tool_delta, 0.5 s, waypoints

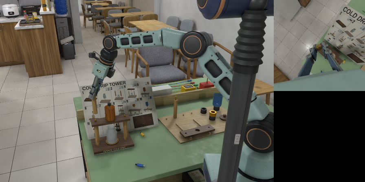R -217 490 1055, -40 90 15, 33 0 94, 21. Base. Camera 805, -1 41 91, 100 2 0

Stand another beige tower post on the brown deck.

R492498522500500500490 B500500500
